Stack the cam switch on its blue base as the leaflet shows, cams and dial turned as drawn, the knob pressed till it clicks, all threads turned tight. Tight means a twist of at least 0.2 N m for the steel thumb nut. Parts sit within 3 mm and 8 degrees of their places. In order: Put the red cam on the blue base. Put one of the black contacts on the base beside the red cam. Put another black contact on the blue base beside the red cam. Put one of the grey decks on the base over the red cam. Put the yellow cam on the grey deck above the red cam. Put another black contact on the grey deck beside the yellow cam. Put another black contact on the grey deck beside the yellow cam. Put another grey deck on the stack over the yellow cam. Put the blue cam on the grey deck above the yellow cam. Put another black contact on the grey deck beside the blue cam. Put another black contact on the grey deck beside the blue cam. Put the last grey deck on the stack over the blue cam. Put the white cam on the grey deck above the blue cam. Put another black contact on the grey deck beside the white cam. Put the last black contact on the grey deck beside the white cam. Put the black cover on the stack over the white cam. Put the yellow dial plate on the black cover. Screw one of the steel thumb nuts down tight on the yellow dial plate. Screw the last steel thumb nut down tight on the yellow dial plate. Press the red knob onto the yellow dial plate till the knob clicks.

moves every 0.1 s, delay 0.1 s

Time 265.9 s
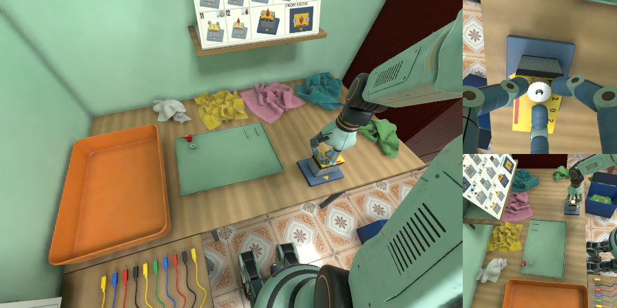C556 R579629335500600501501499600027t500478647i519511646m482510646e555512271

R500500500500441500500
R500500500500442500500
R500500500500443500500
R500500500500442500500
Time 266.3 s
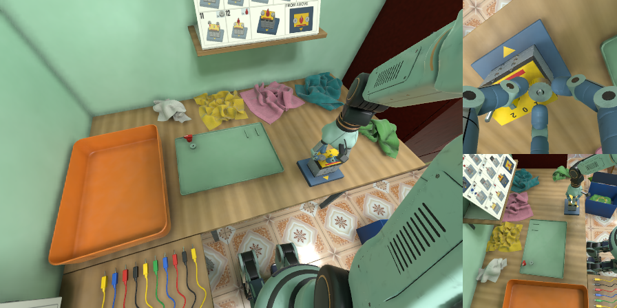C556 R579629335500600501422499563027t500478647i519511646m482510646e556512271

R500500500500442500500
R500500500500441499500
R500500500501442500500
R500500500501442500500
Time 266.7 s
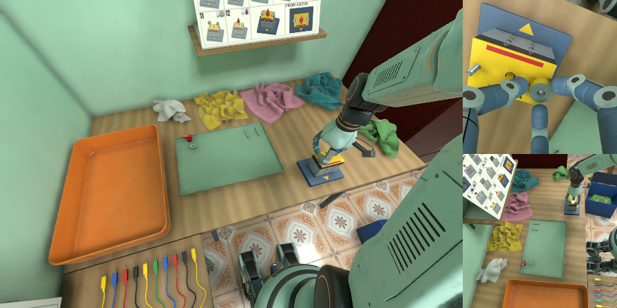C556 R579629335500600501402501480027t500478647i519511646m482510646e556512271

R500503500500441500500
R500505500500445500500t500505500i496498500m504498500
R500504500500468500500
R500501500500492500500t500504500
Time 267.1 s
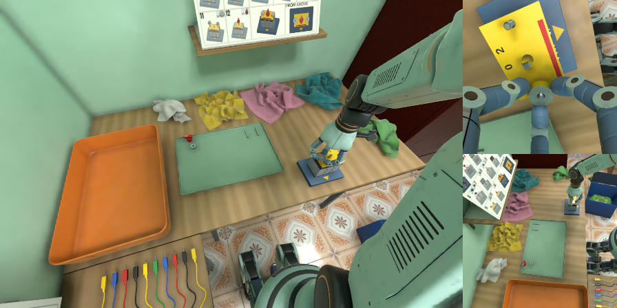C556 R579630335500600501447501415023t500481647i518510646m483510647e556513272

R500500500500503500500t500502499i498499499m502499499
R500500500500509500500t500505497i494497497m506497496
R500501500500528500500i493496496m508496496
R500501500500547500500
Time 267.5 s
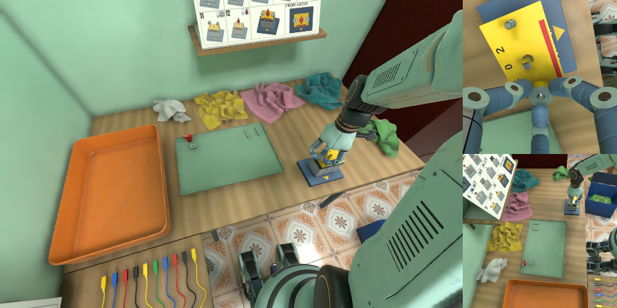C556 R579631335500600501439501421020t500483646i517509646m484510646e556513272

R500500500500556500500t500505498m507495497
R500500500500559500500i492498497
R500500500500558500500
R500500500500559500500
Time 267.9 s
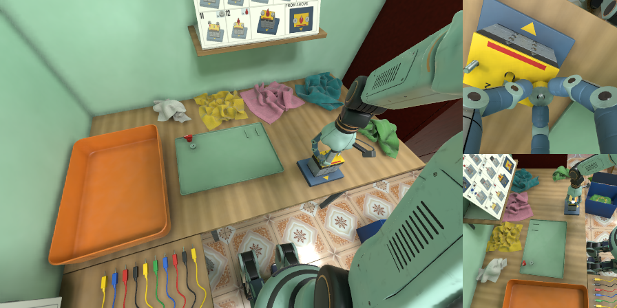C556 R579631335500600501400500492019t500483646i517508646m485509646e556513272

R500500500499558500500m506495497
R500500501499559500500
R500500501500558500500
R500500501500558500500
